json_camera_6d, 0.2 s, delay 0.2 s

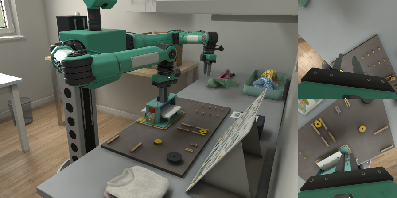R 67 3 1053, -1 94 35, -78 22 -59, 17. L 351 -157 1438, -1 94 35, 24 35 -91, 32. Base. Camera 546, 1 -93 -36
{"right": {"position": [0.067, 0.003, 1.053], "rotation": [0.627, 0.280, -0.727, -0.779, 0.216, -0.589], "gripper": 0.017}, "left": {"position": [0.351, -0.157, 1.438], "rotation": [0.970, -0.072, 0.230, 0.241, 0.346, -0.907], "gripper": 0.032}, "base": [0.000, 0.000, 0.000]}

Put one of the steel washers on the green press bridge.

{"right": {"position": [0.040, 0.001, 1.105], "rotation": [0.853, 0.202, -0.482, -0.522, 0.297, -0.800], "gripper": 0.000}, "left": {"position": [0.351, -0.157, 1.439], "rotation": [0.970, -0.072, 0.230, 0.241, 0.346, -0.907], "gripper": 0.032}, "base": [0.000, 0.000, 0.000]}
